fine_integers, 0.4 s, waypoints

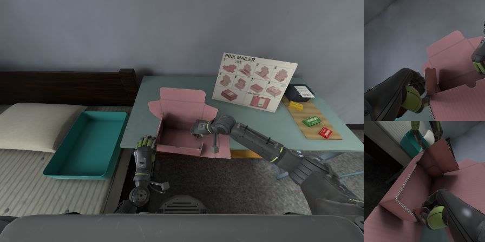R 466 -91 823, 28 -12 -95, 30 95 -4, 0, tips 17 45 121, 21 57 125, 4 56 125, -13 55 123, -28 55 109. L 386 134 868, 85 -14 -51, -53 -16 -83, 26, tips 16 -34 122, 20 -74 126, 4 -76 125, -13 -84 122, -28 -88 109. Base. Head 0 53. Camera 95 0 1434, 61 0 -79, 0 -100 0
46558,-9104,82324,4215,28106,-1197,0,1654,4478,12143,2103,5694,12492,362,5564,12453,-1289,5493,12260,-2769,5474,10935,38639,13404,86772,-17249,15860,-11192,2609,1594,-3386,12194,2019,-7407,12551,387,-7582,12459,-1257,-8409,12179,-2814,-8762,10926,0,0,0,13,9183

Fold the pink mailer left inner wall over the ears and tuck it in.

46454,-9020,82189,4163,28158,-1198,0,1645,7211,10622,1910,3057,11062,383,5275,12316,-1189,4793,11960,-2778,5476,10938,38854,13268,86773,-17231,15808,-11278,7997,1489,353,12363,2137,-9413,12463,387,-9045,12523,-1277,-9065,12174,-2776,-9258,10859,5,0,0,16,9181
